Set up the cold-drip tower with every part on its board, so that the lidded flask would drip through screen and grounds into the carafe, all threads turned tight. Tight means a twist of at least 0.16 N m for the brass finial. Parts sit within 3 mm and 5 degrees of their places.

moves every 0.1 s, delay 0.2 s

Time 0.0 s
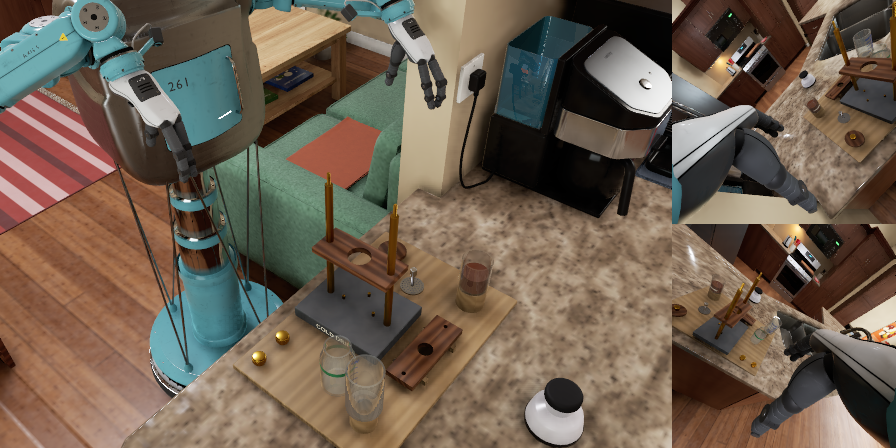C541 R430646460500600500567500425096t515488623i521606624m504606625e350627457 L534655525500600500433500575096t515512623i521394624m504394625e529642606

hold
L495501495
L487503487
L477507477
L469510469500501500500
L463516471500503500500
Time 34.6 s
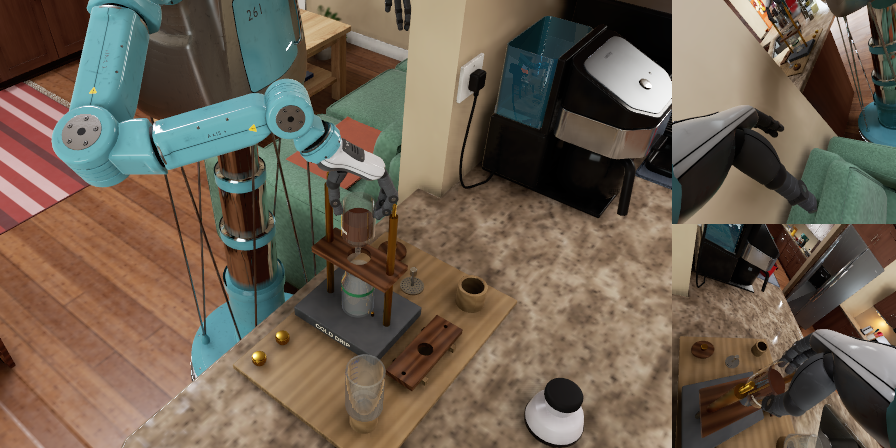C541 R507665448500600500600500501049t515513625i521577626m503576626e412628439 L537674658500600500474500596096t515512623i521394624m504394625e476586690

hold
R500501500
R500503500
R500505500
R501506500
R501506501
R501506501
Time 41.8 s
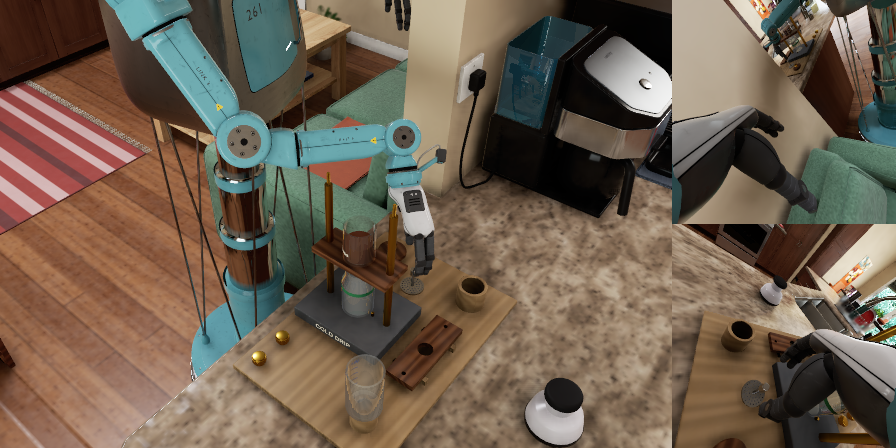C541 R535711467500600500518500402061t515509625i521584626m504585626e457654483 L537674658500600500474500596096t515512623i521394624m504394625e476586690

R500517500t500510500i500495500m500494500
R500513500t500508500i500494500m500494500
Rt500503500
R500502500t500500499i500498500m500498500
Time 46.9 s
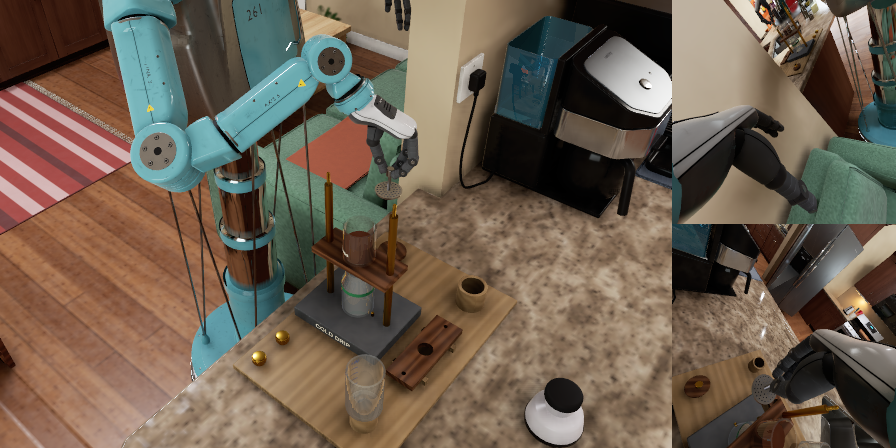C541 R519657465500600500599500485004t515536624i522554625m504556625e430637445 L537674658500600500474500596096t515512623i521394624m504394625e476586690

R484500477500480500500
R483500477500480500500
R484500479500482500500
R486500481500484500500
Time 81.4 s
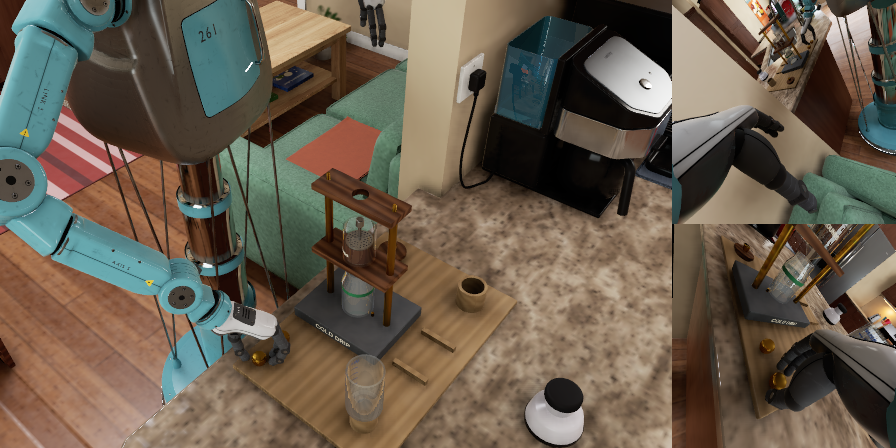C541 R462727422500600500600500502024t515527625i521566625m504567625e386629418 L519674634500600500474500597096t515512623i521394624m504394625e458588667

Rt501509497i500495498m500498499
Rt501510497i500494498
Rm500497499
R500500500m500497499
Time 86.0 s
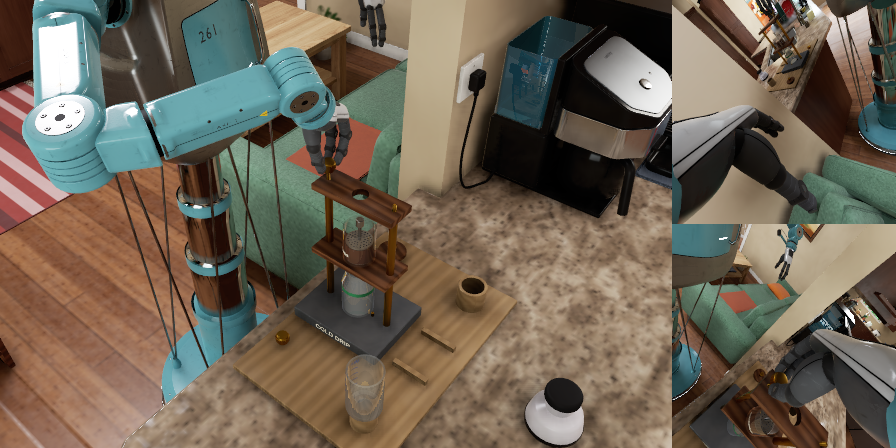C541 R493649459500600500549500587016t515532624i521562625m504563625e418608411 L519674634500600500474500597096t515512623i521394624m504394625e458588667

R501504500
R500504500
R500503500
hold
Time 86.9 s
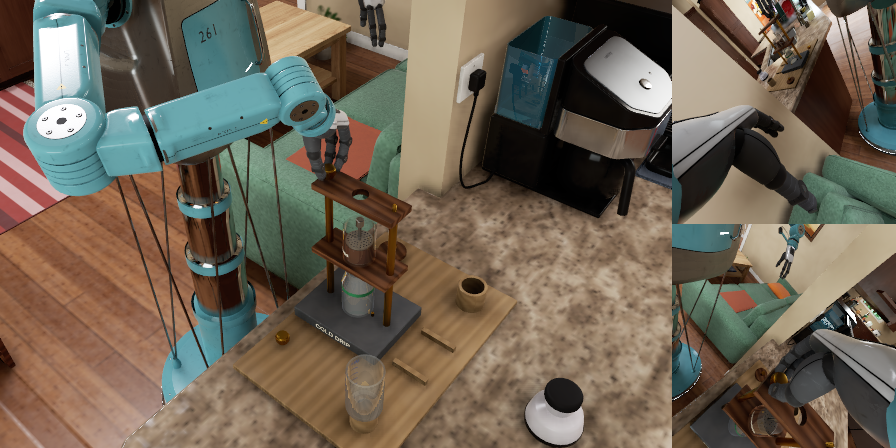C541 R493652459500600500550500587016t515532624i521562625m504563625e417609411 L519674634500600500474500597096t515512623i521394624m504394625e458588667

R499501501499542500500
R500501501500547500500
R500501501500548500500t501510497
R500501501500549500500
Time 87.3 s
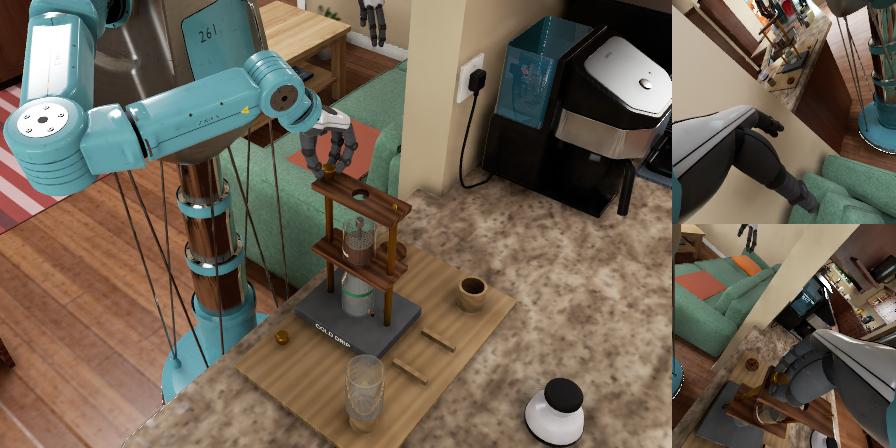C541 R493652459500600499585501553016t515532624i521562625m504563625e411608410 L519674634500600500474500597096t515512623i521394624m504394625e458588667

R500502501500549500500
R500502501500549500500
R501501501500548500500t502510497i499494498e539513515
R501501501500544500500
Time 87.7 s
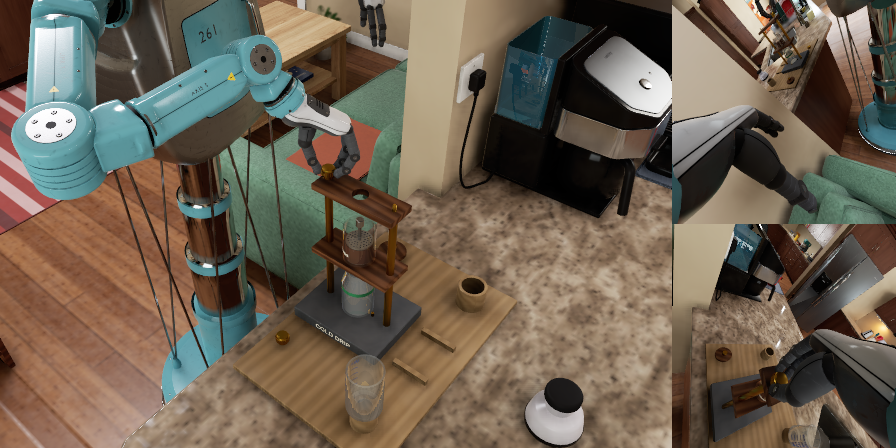C541 R494652459500600500599500486016t514532624i521562625m504563625e419612412 L519674634500600500474500597096t515512623i521394624m504394625e458588667

R500501501499537501500
R499501501499522501500
hold
R499501501
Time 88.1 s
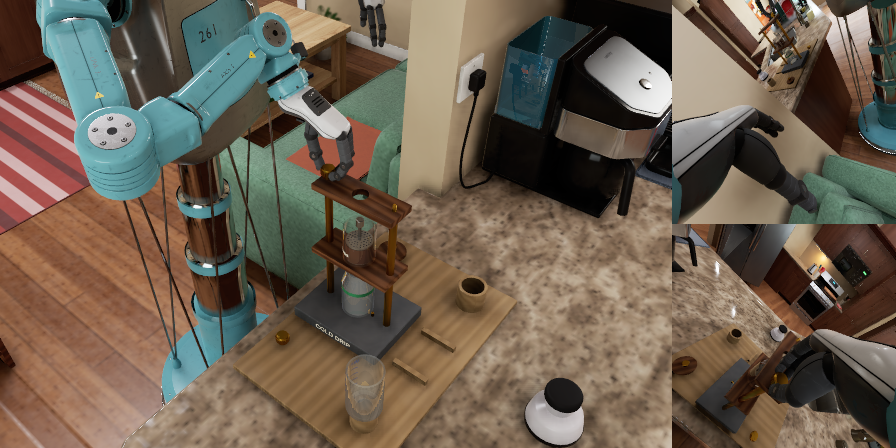C541 R494652460500600500575500434016t515532624i521562625m504563625e432616419 L519674634500600500474500597096t515512623i521394624m504394625e458588667

R499501501500500501500
hold
hold
R499501501500496501500t501505499i500497499m500497499
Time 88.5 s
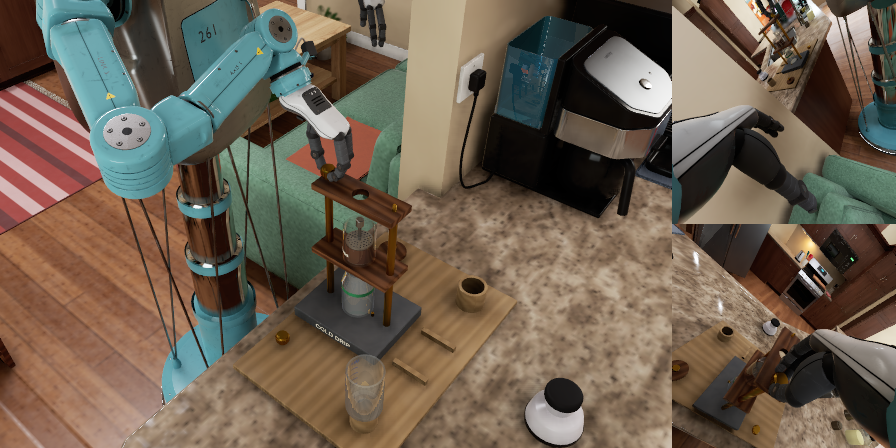C541 R494652459500600500573500431016t515532624i521563625m504563625e432617419 L519674634500600500474500597096t515512623i521394624m504394625e458588667

R499501501500491500500t501500500i500500501m500499500
R499501501500481500500t500499500i500501500m500501500
R499502501500470501500t500498500i500501500m500502500e473489485
R498502500500461501500t499498500i500502499m500503500
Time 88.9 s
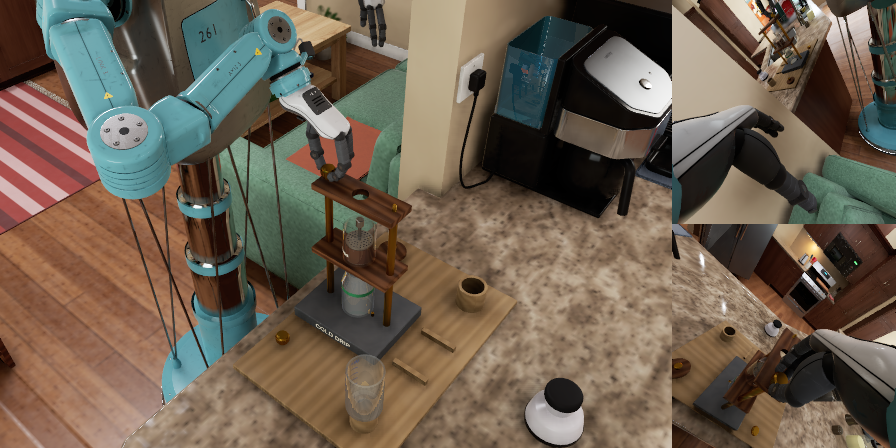C541 R494652460500600500579499438018t515531624i521564626m503564625e429616417 L519674634500600500474500597096t515512623i521394624m504394625e458588667

R498500500501455500500t499497500i500502500m500503500
R498500500501452500500t499496500i500504500m500504500
R499499499501452500500t500497500i500503500
R500499498501452500500t500498500i500501500
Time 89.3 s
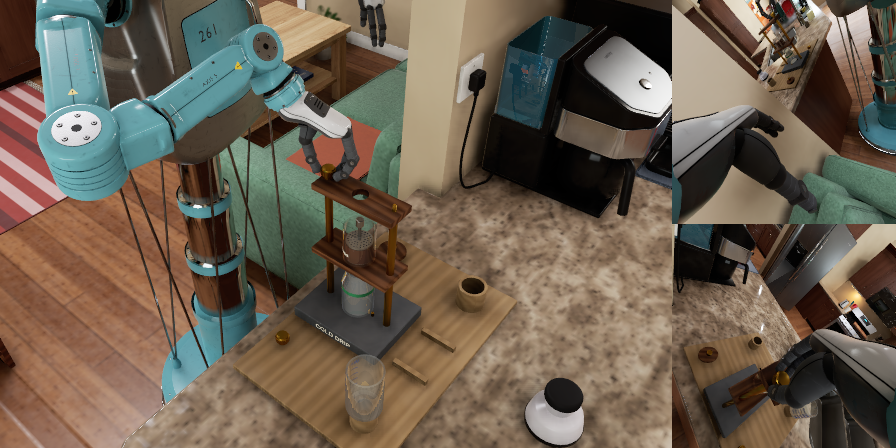C541 R493653460499600500600501492024t515528624i521566625m503568625e415610411 L519674634500600500474500597096t515512623i521394624m504394625e458588667

R501500498501452500500t500499500i500501500
R501500498500452499500t500499500m501500500
R501500499500451499500
R500499499500451500500t500499500
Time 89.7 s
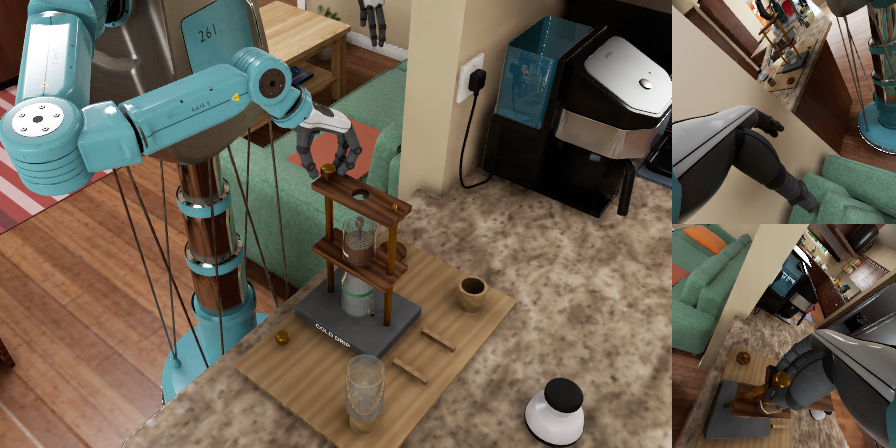C541 R493653459499600500581501558028t515526624i521569625m503570625e413607410 L519674634500600500474500597096t515512623i521394624m504394625e458588667

R500499500500451500500
R500499500500451500500
R501500499500451500500e541499516
R501500499500451500500
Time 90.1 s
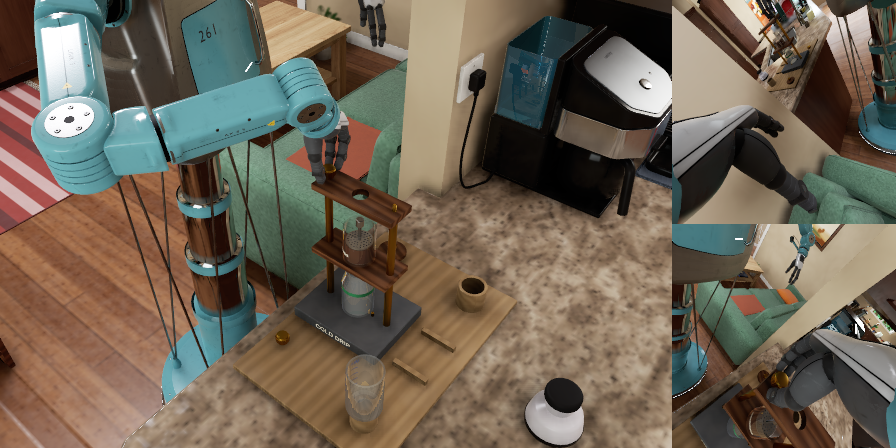C541 R493653459500600500524500597029t515525624i521569625m504570625e426610414 L519674634500600500474500597096t515512623i521394624m504394625e458588667

R501500499500452500500
R501500500500457500500
R501500500499464500500e528491517
R500500500499478500500
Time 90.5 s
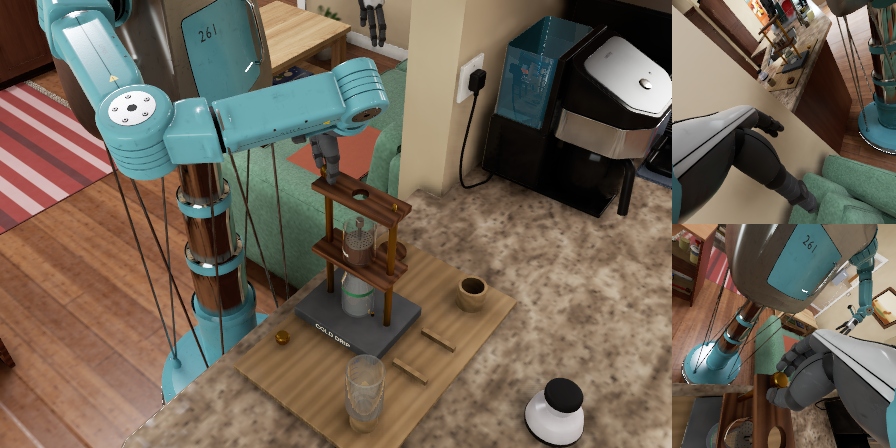C541 R494652458500600501456499590030t515525624i521569625m504570625e442609423 L519674634500600500474500597096t515512623i521394624m504394625e458588667

hold
hold
hold
hold
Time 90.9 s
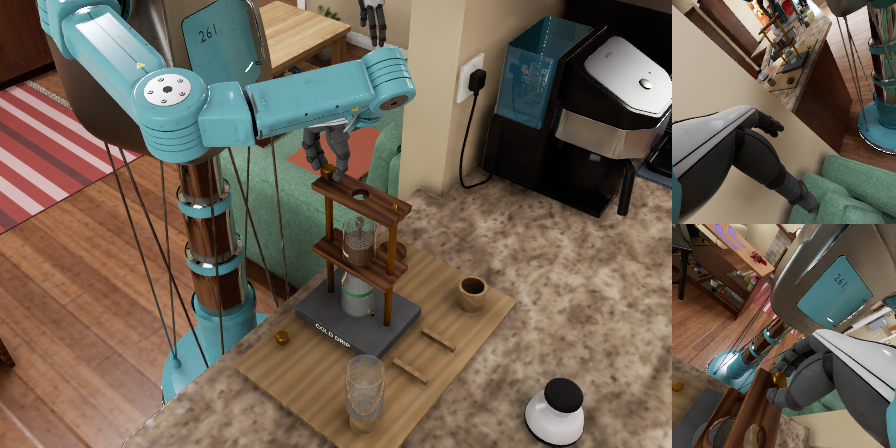C541 R494652458500600500434499575030t515525624i521569625m504570625e446607425 L519674634500600500474500597096t515512623i521394624m504394625e458588667

hold
hold
R500500499500501500500t500502500i500497500m500497500
R500499498500503500500t500508500i500492500m500491500
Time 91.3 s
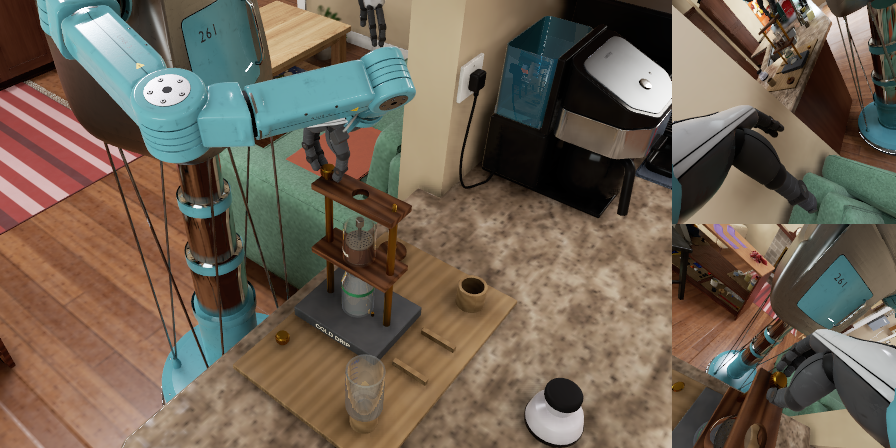C541 R494652458500600500434500575030t515525624i521569625m504570625e446607425 L519674634500600500474500597096t515512623i521394624m504394625e458588667

R500499499500505500500t500511500i500488500m500488500
R500500500500508500500t501502500i500499500m500499500
R500501500500516500500t501503499i500498499m500500499
R500501499500525500500t502508497i500497498m500499498
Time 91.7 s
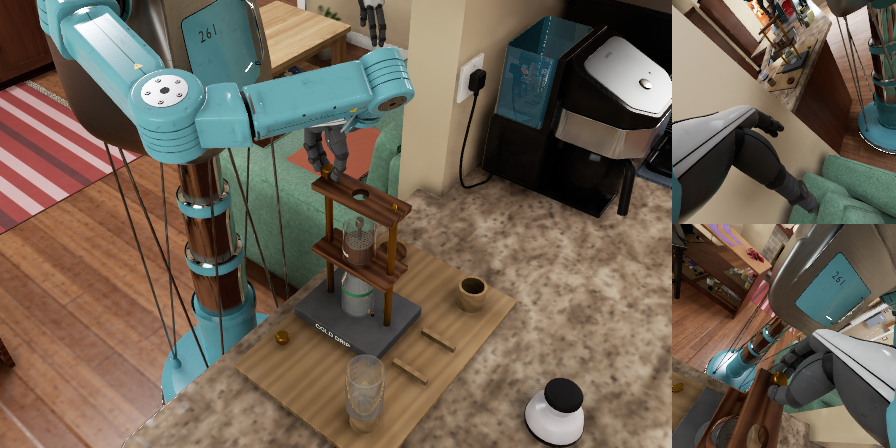C541 R494652458500600500438500578018t515530625i521563626m504563627e445607424 L519674634500600500474500597096t515512623i521394624m504394625e458588667

R499501500500536500500t501508497m500498498e472501482
R499501501500545500500t501507498i500494498m500496498
R499501501500549500500t501507499m500496499
R499501501500549500500t501509498i499494498
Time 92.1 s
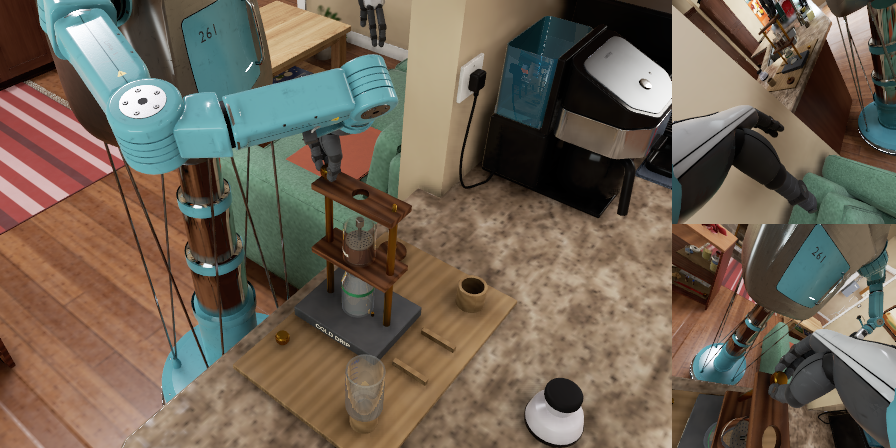C541 R494652458500600500476500597018t515531624i521564625m504564625e434608417 L519674634500600500474500597096t515512623i521394624m504394625e458588667

R499501501500549500500t501510497i499493498m500496499e461493485
R500501501500549500500
R500501501500548500500
R500501501500547499500t502510498
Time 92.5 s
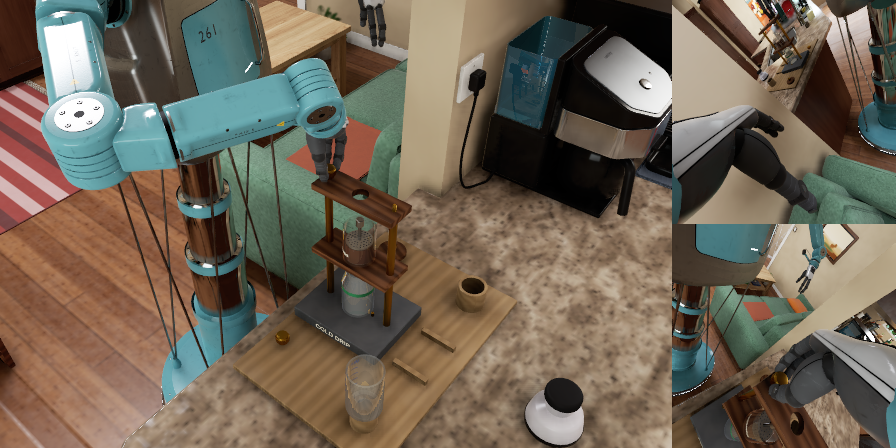C541 R493653459499600499546501589017t514531624i521563625m504564625e417606411 L519674634500600500474500597096t515512623i521394624m504394625e458588667

R500500501501547499500e485504498
R500500500501547500500
R500500500500548500500
R501500501500549500500
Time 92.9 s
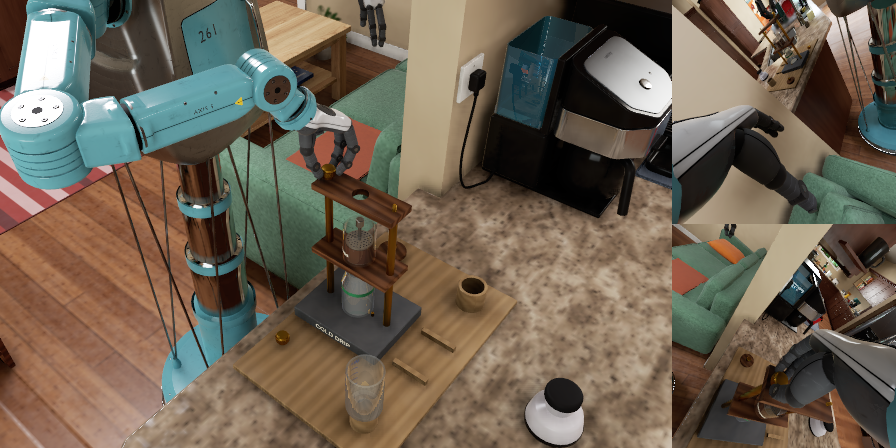C541 R493652459500600500592500540017t514531624i521563625m504564625e411606409 L519674634500600500474500597096t515512623i521394624m504394625e458588667

R501500500500550500500
R501500500500550500500
R501500500500546500500e542509517
R501500500499540501500
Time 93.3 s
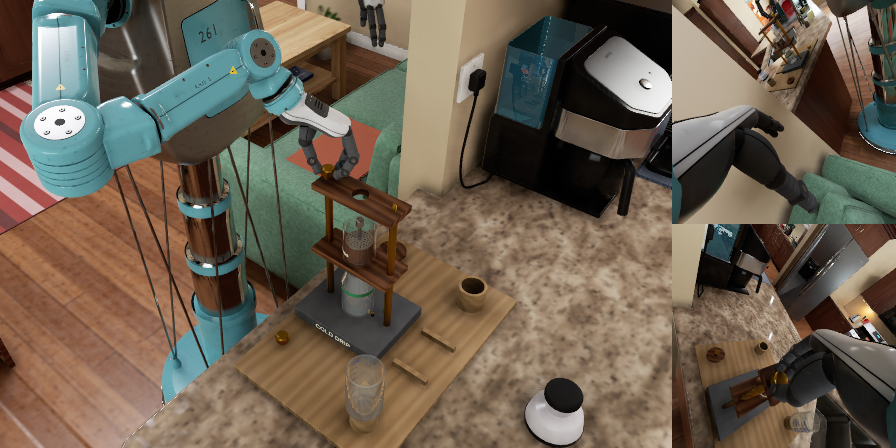C541 R494652459500600500596500471017t514532624i521563625m504564625e422612413 L519674634500600500474500597096t515512623i521394624m504394625e458588667

R500499499499526501500
hold
hold
Rt502507498i499495499m501497499
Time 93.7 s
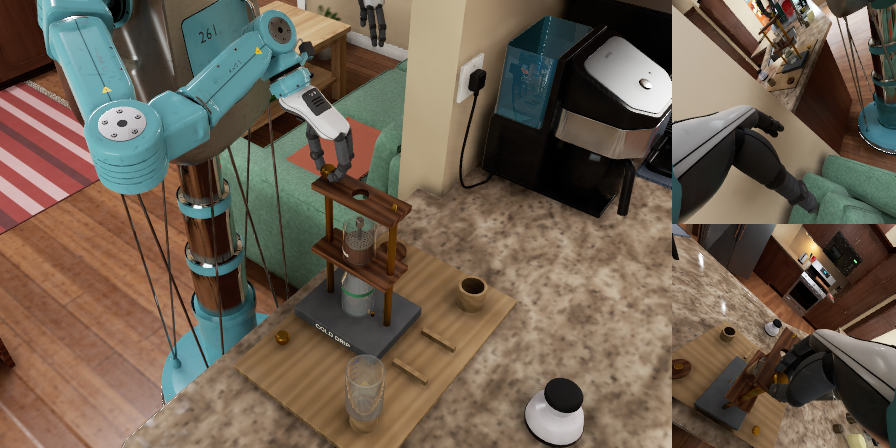C541 R494652459501600501572500430017t514532624i521563625m504564625e432614418 L519674634500600500474500597096t515512623i521394624m504394625e457588667

hold
hold
R500500500500496500500t501504499i500497499m500498499
R500500500500491500500t500501500i500499500m500499500
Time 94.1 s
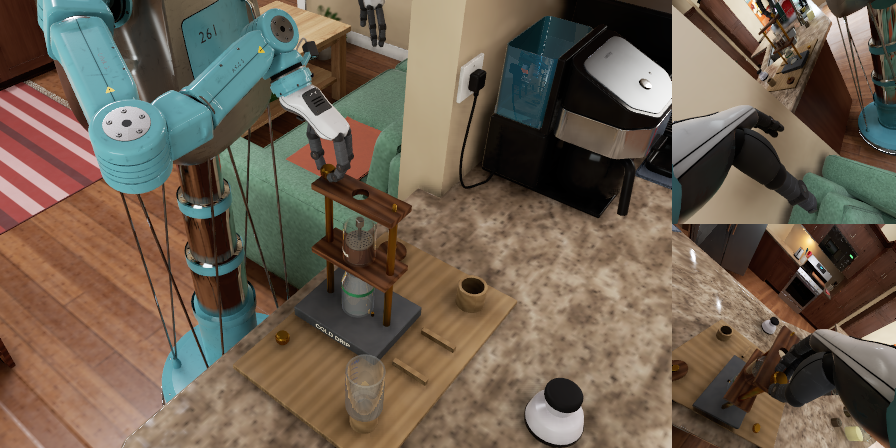C541 R494652459500600500572500430018t515531624i521563625m504564625e433614418 L519674634500600500474500597096t515512623i521394624m504394625e457588667

R499500500500481500500t500499500i500501500m500501500
R499500500500471500500t499499500i500502500m500502500
R499501500500462500500t499498500i500502500m500503500
R498501500500455500500t499498500i500503500m500503500e462485485
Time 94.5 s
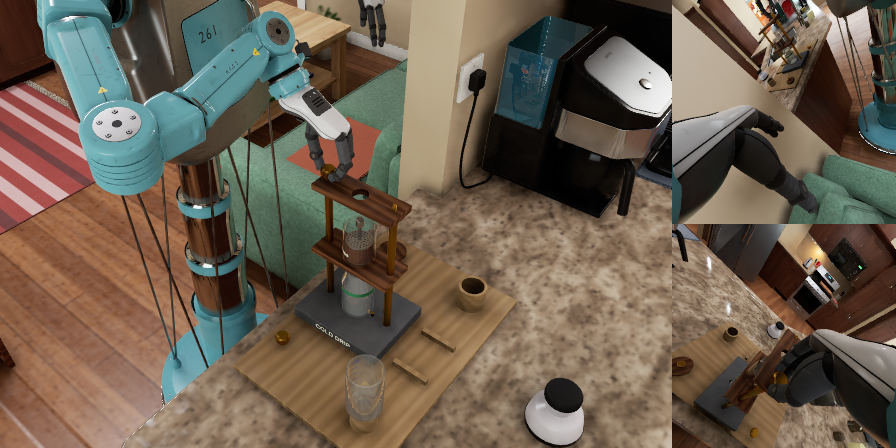C541 R494652459500600500584500446020t516530624i521564626m504565625e426612415 L519674634500600500474500597096t515512623i521394624m504394625e458588667

R498500499500451500500t499496500i500503500m500503500
R499500499501451500500
R500500499501452500500
R500500499501453500500t500498500i500501500m500501500
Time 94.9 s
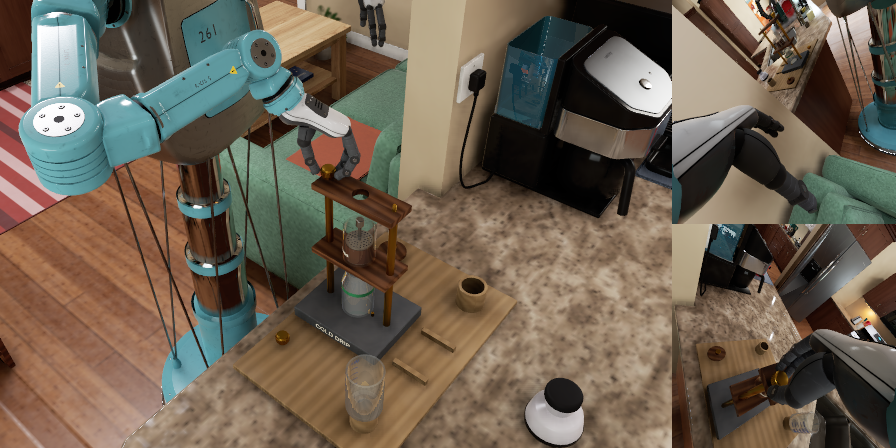C541 R493653459499600499600501509026t515527624i521568625m504568625e413606410 L519674634500600500474500597096t515512623i521394624m504394625e458588667

R500500499501453500500
R500500499500453500500i500501500
R501500499500453500500
R501500499500451500500
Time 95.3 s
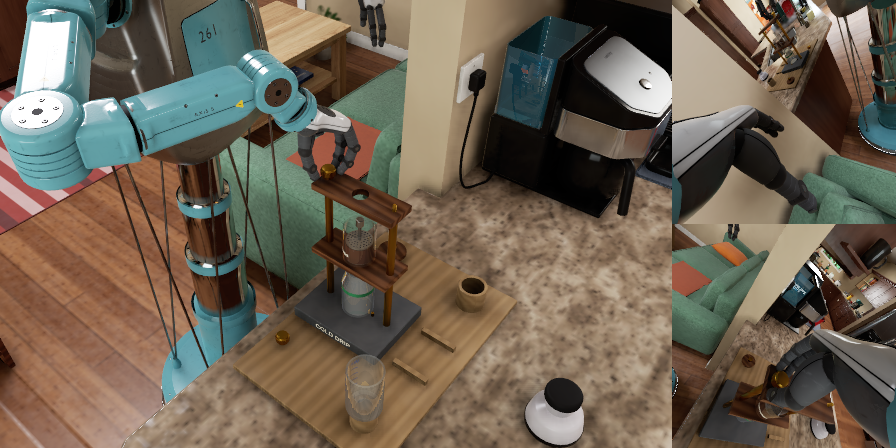C541 R493653459499600500572501570029t515525624i521569625m504569625e415606410 L519674634500600500474500597096t515512623i521394624m504394625e458588667

R500500500501450500500
R500499500500451500500
R501499499500451500500e540497518
R501499499500451500500
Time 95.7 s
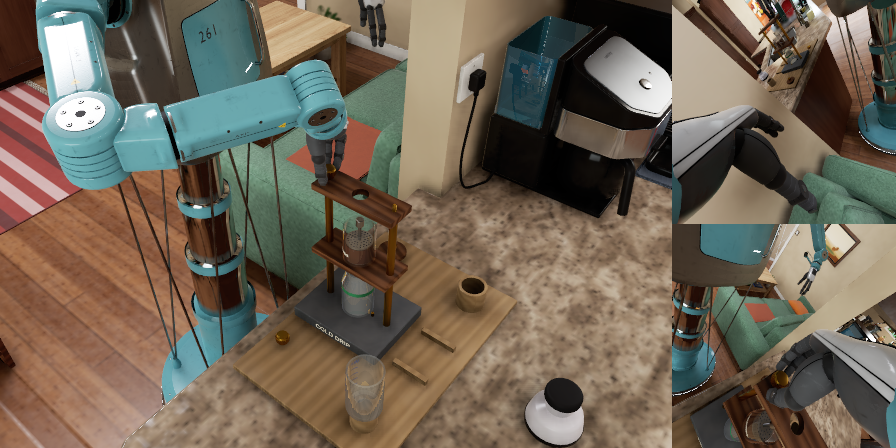C541 R493653458500600500509500600030t515524624i521569625m504569625e429608415 L519674634500600500474500597096t515512623i521394624m504394625e458588667

R501500499499455500500
R501500500499461500500
R500500500499475500500
hold
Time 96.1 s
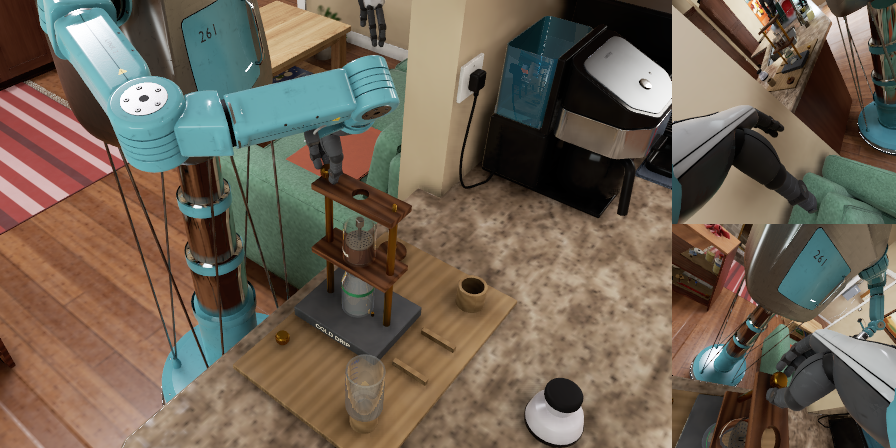C541 R494652458500600501445499584030t515524624i521569625m504569625e444607424 L519674634500600500474500597096t515512623i521394624m504394625e458588667

hold
hold
R500500500500500500500
hold
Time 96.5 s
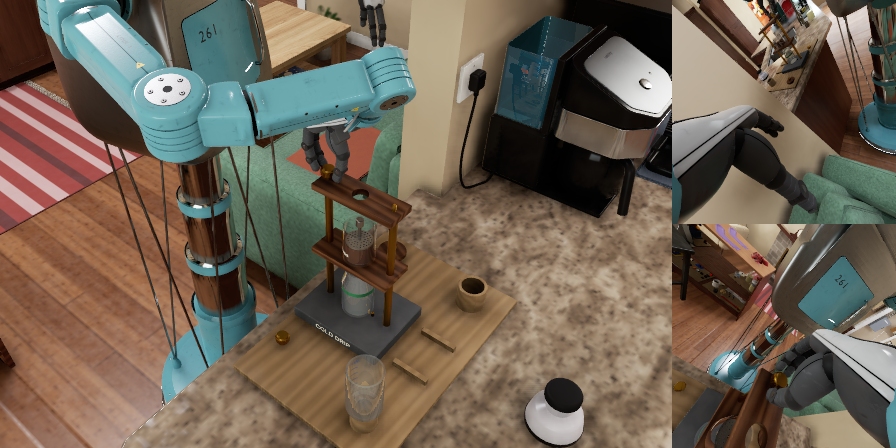C541 R494652458500600500433500574030t515524624i521569625m504569625e446607425 L519674634500600500474500597096t515512623i521394624m504394625e458588667

hold
hold
R501500500500502500500t500505500i500495500m500495500
R501500500500503500500t500511500i500490500m500490500
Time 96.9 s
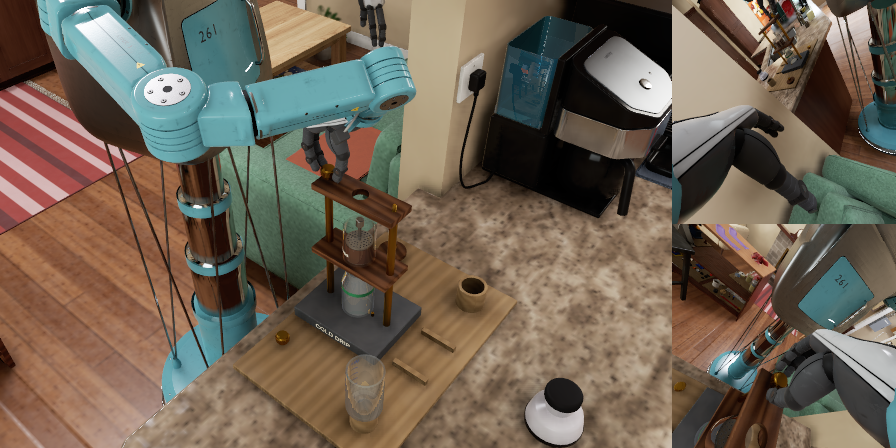C541 R494652458500600500433500574030t515524624i521569625m504569625e446607425 L519674634500600500474500597096t515512623i521394624m504394625e458588667

R500500500500505500500t501503500i500498500m500499500
R500500500500508500500t501506499i500497499m500499499
R500500499500516500500t501508497i499495498m500499498
R499501500500525500500t501511497i499493498e480499486
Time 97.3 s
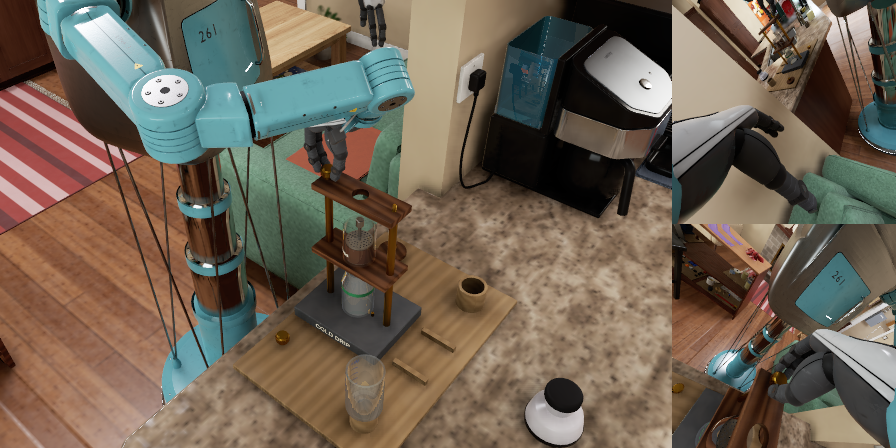C541 R494652458500600500439500579021t515530625i521565626m504565625e445607424 L519674634500600500474500597096t515512623i521394624m504394625e458588667

R499501500500535499500t501509497m500496499
R499500501500541499500i500493498
R499500501500534500500i500492498
R500500501501523500500t502510497
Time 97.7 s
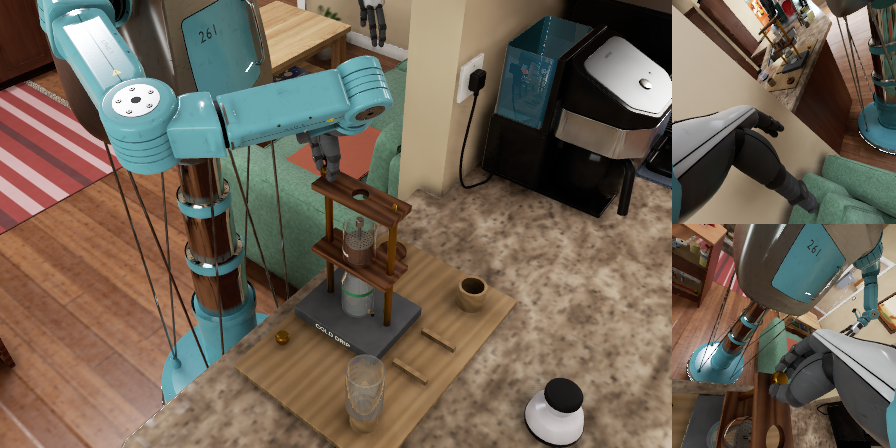C541 R493652458500600499482501598018t514531624i521564625m504564625e434607417 L519674634500600500474500597096t515512623i521394624m504394625e458588667

R500500501501517500500
R500500500500516500500
R500500500500516500500
R500501501500518500500
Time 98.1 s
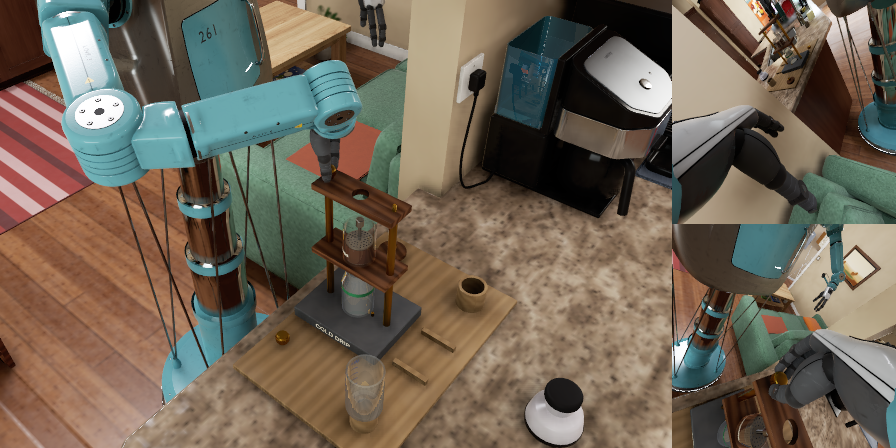C541 R493652458500600500512500599017t514531624i522563625m504563625e427608414 L519674634500600500474500597096t515512623i521394624m504394625e458588667

R500501501500529500500e478495492
R500501501500541500500
R500501501500546500500
R500501501500546500500
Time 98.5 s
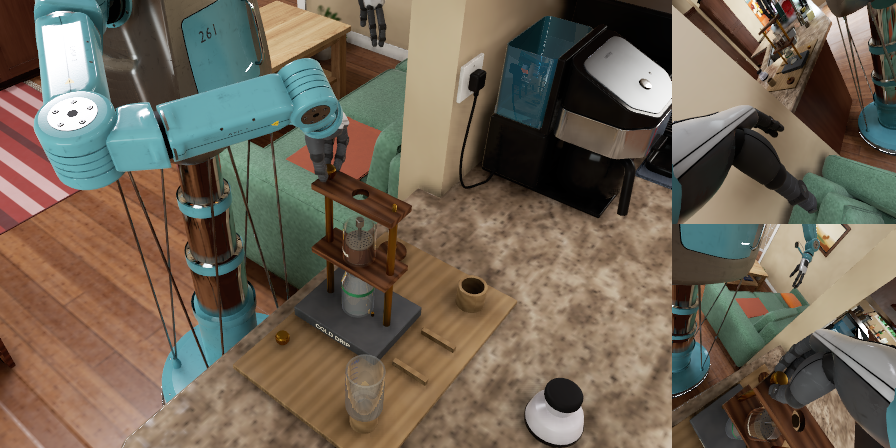C541 R493653459500600499551501586017t515531624i522563625m504563625e418606411 L519674634500600500474500597096t515512623i521394624m504394625e458588667

R500501501500546500500
R500500501500546500500
R500500501501547500500
R501500500501548500500
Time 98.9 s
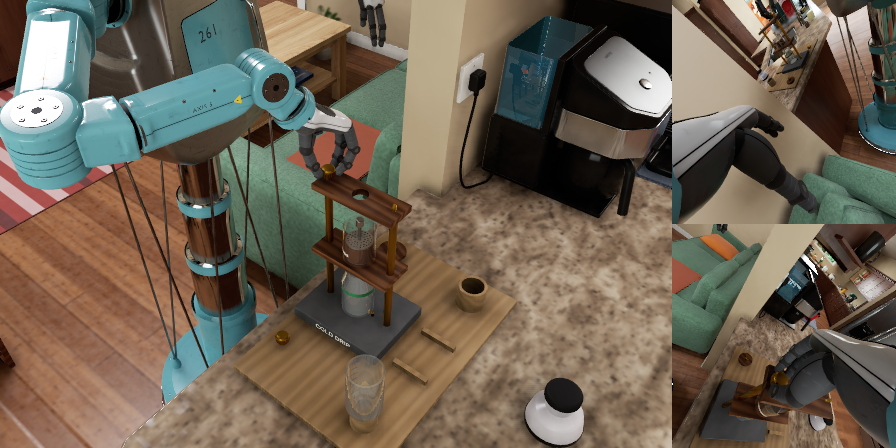C541 R493652459500600499593501536017t514531624i522563625m504564625e411605409 L519674634500600500474500597096t515512623i521394624m504394625e458588667

R501500500500549500500
R501500500499549500500e537511512
R501500500499545500500
R501499500500539500500
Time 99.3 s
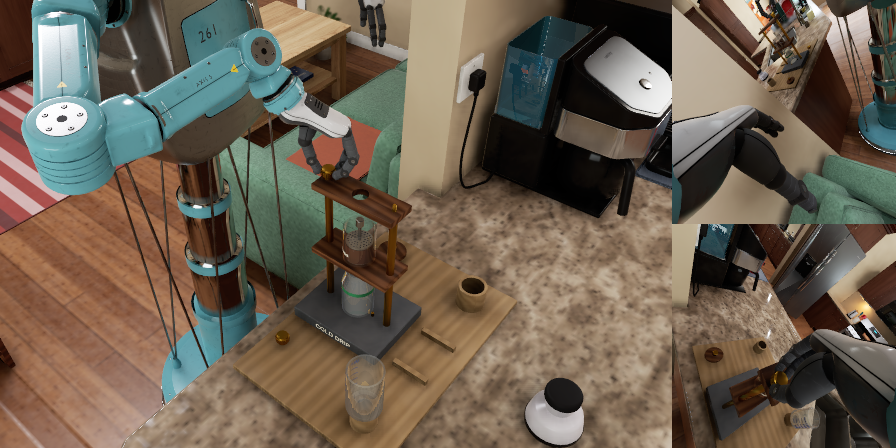C541 R494652459500600500595500468017t514531624i522564625m504564625e421609412 L519674634500600500474500597096t515512623i521394624m504394625e458588667

R501499499500526500500
R500499499499511501500
hold
R500500500
